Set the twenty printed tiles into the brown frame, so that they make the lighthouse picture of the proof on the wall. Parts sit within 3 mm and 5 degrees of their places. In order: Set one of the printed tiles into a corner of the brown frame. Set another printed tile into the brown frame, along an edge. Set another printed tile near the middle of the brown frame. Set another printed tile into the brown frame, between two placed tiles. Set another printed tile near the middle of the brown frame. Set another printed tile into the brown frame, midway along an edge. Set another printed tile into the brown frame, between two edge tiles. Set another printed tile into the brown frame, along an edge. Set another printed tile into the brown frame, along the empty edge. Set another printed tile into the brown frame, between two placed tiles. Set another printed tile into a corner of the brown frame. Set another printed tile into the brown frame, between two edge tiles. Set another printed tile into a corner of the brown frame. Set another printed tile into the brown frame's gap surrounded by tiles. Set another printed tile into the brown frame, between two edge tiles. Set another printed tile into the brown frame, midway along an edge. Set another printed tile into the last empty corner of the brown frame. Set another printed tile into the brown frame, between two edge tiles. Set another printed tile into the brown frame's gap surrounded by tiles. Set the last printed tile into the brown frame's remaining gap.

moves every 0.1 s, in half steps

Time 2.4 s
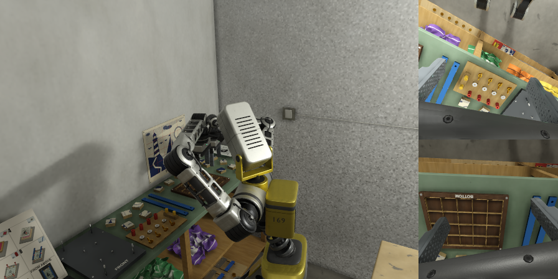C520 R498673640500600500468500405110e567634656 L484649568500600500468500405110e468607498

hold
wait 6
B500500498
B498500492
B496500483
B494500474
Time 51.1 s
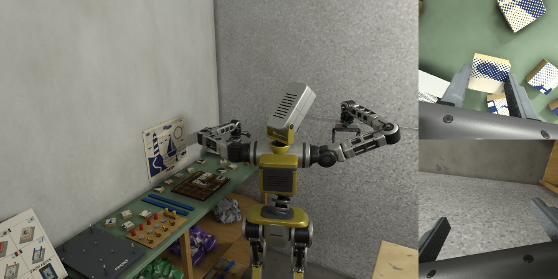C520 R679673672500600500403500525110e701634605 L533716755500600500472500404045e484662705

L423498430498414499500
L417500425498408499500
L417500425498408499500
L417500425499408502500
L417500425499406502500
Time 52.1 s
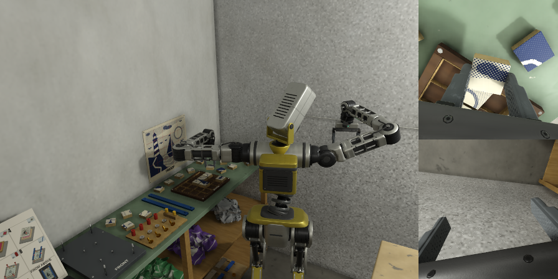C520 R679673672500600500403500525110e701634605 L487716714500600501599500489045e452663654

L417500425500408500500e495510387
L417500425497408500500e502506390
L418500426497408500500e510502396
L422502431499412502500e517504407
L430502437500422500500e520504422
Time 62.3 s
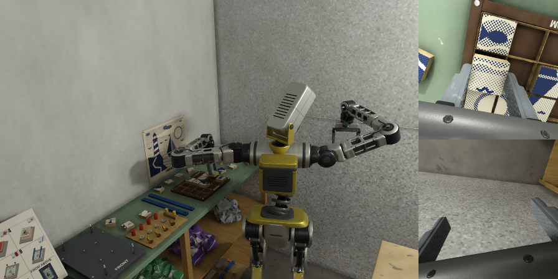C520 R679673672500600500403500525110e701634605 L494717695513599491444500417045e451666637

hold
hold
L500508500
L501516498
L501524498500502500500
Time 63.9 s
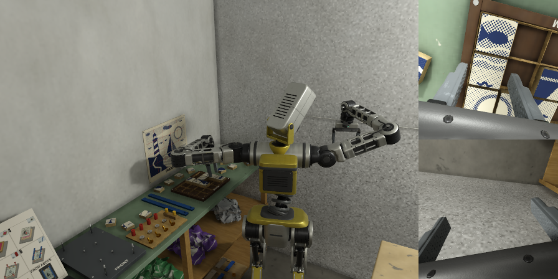C520 R679673672500600500403500525110e701634605 L494717695513599491443500418056e451665637

L520412503502500501500e499508527
L541408506e500504556
L569412513502500504500e501488592
L596424517502500507500e512478621
L614450520504500508500
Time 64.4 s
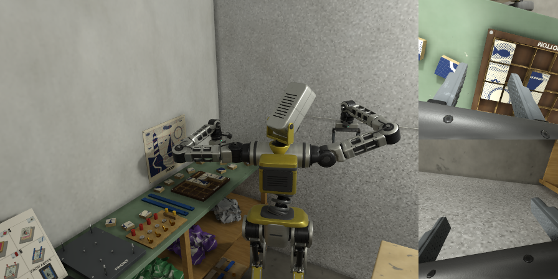C520 R679673672500600500403500525110e701634605 L508694698510599493443500417056e452663656

L621476521505500506500
L624494520503500505500
L624500520503500505500
L622500522505500504500e593470621
L618500521505500504500e602466603
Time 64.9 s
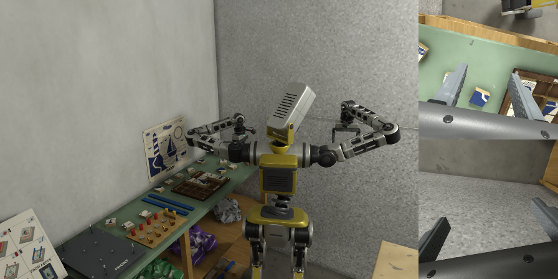C520 R679673672500600500403500525110e701634605 L541691704503600497443499418056e471655693

L603500517505500504500
L585502515505500504500
L553502511
L526502505
L509500502
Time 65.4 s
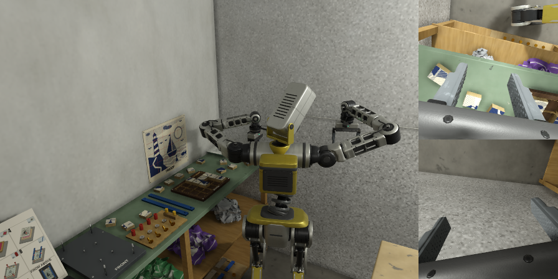C520 R679673672500600500403500525110e701634605 L560691707500600500443500418056e489650707

hold
L502500501500500500500
hold
L500500500
R500492500e500492500 L498492499e498490499
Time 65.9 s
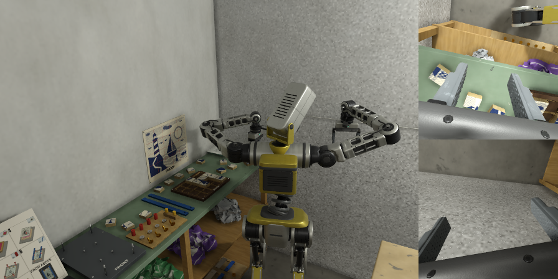C520 R679673672500600500403500525110e701634605 L560691707500600500443500418056e490650707

R500480500e500480500 L498480499e498478499
R500466500e500466500 L500468500e500466500
R500456500e500458500 L500456500e502458501
R500446500e497450500 L500446500e502452501
R500448500e497452500 L500448500e502452501
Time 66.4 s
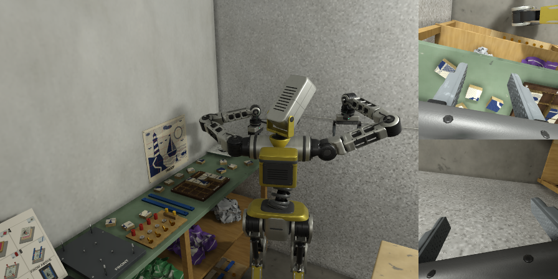C520 R679661672500600500403500525110e701624605 L560679707500600500443500418056e489641707

R500456500e500456500 L500456500e500456500
R500458500e500458500 L500458500e500456500
R500460500e500458500 L500458500e500458500
R500460500e500458500 L500460500e500460500
R500460500e500458500 L500460500e500460500
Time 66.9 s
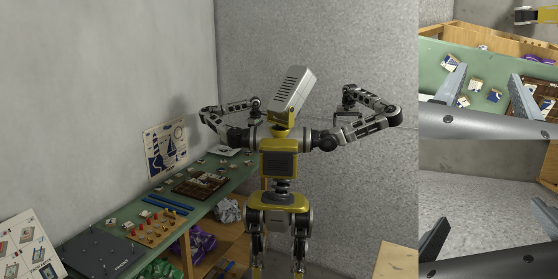C520 R679649672500600500403500525110e700612605 L560668707500600500443500418056e490629707

R500460500e500460500 L500460500e500458500
R500460500e500460500 L500460500e500460500
R500462500e500460500 L500462500e500460500
R500468500e503464500 L500468500e500462500
R500480500e503474500 L500478500e499472502
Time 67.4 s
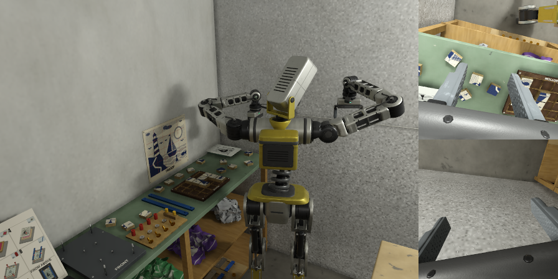C520 R679640672500600500403500525110e701601605 L560658707500600500443500418056e489618707

R500492500
L500500500
hold
hold
hold
B500500502
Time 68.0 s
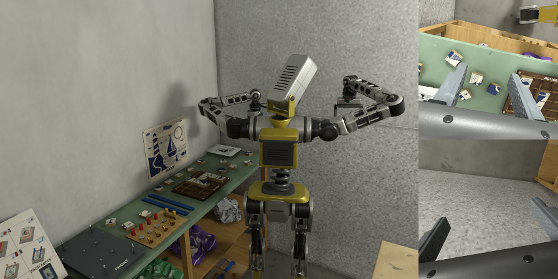C520 R679639672500600500403500525110e701600605 L560658707500600500443500418056e489617707

B500500512
B500500528
R499500502 B500500544
R498500503 L497500500 B500500557
B500500565
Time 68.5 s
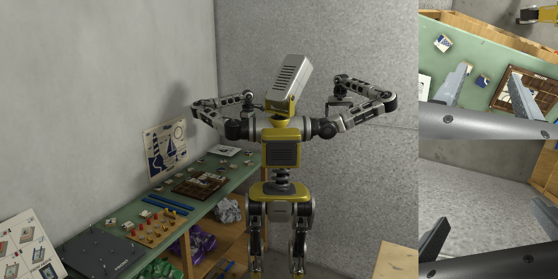C520 R670639687500600500401500511110e701600620 L547657703500600500456500410056e479617696

B500500567
B500500563
B500500555
B500500543
B500500527
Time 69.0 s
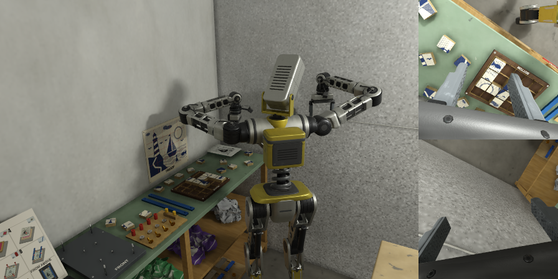C520 R654639704500600500400500490110e698600648 L530658696500600500476500403056e464617672

R501500498 B500500511
R502500497 L502500501
hold
hold
L500500500
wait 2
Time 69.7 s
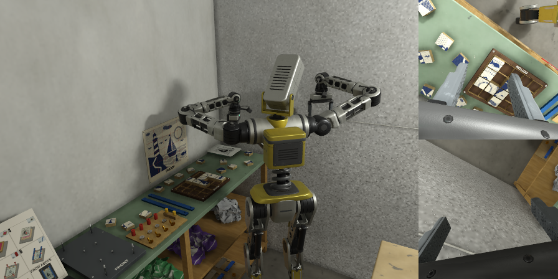C520 R653639705500600500401500489110e697600650 L529658695500600500476500403056e463617670

L500506503
L498518509500504500500
L496540522500508500500
L495562536500512500500
L492578549500518500500
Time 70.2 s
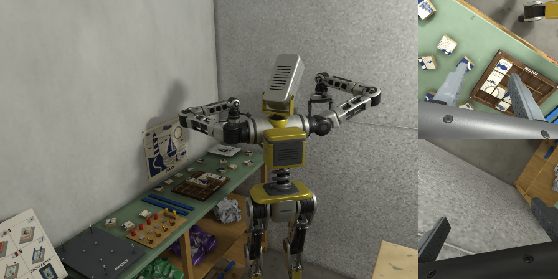C520 R653639705500600500401500489110e697600650 L529668701500600499469499405056e463621672

L493584558500522500500
L492586562502524501500
L491588564503524500500
L491588564501524498500
L491586564500522500500e522532520
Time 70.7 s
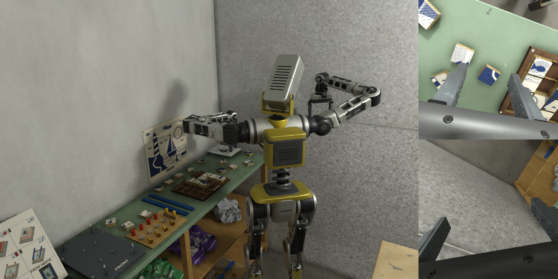C520 R653639705500600500401500489110e697600650 L526692718500600499449499414056e467633676

L491586564502522501500e527526524
L492586562503522500500e528532522
L494580553503520500500
L494568543503516500500
L496548528501510498500
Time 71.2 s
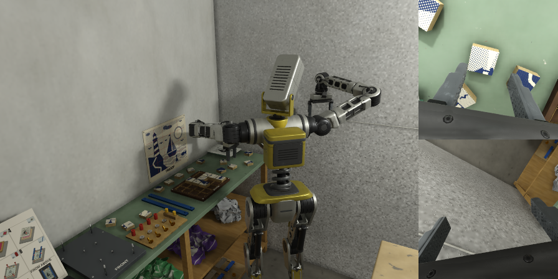C520 R653639705500600500401500489110e697600650 L524712731500600500436500424056e474642682

L499524514500506500500
L498508506
hold
L500500500
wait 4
L502498501
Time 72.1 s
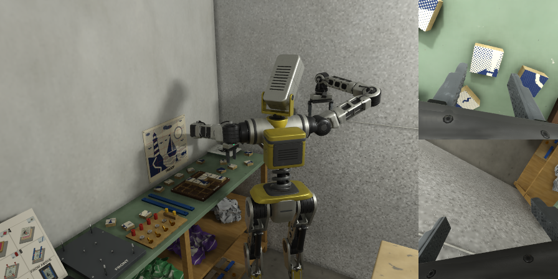C520 R653639705500600500401500489110e697600650 L524715733500600500434500425056e476643682

hold
hold
hold
L503528502
L506554502
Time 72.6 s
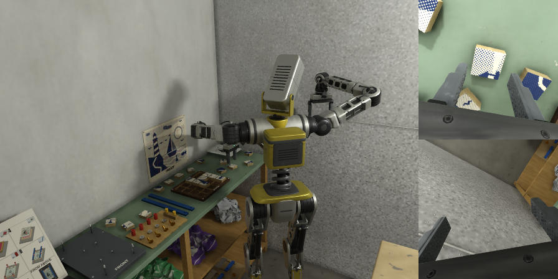C520 R653639705500600500401500489110e697600650 L524717733500600500434500425056e476644683

L504552501
L502532501
L500520500
L500512500500498500479
L500506500
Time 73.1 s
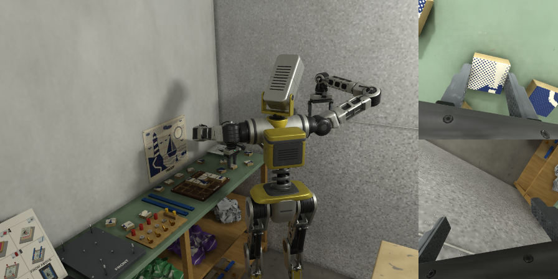C520 R653639705500600500401500489110e697600650 L525726734500600500434500425045e479648683

L500504500
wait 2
L498494499
L498482499500500500500
L495462496500498500500
L487450490500492500500
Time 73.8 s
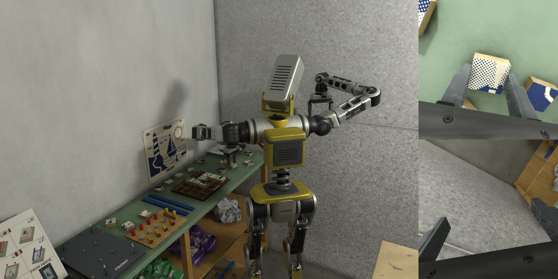C520 R653639705500600500401500489110e697600650 L525722733500600500435500424045e477647683

L468460475500478500500
L446480458500462500500
L423494443500448500500
L412500431500440500500
L405500426498438499500
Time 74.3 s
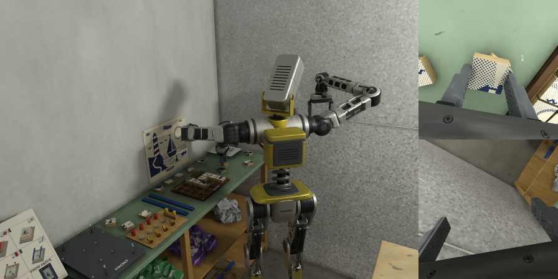C520 R653639705500600500401500489110e697600650 L509716721500600501468501405045e462643669

L405500426498436499500
L405500426500434500500
L404500428499434502500
L403500427499436502500
L404500428500436500500
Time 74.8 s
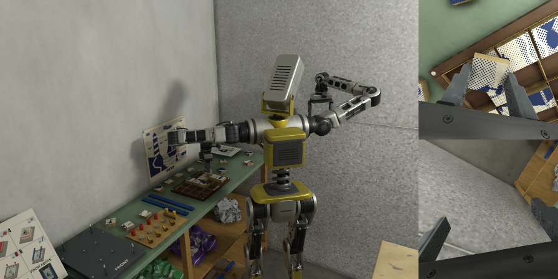C520 R653639705500600500401500489110e697600650 L482716701500600500528500404045e448638641

L405500426500436500500
L405500426500436500500
L410502430498440499500
L420502440498446499500
L442502454499460502500
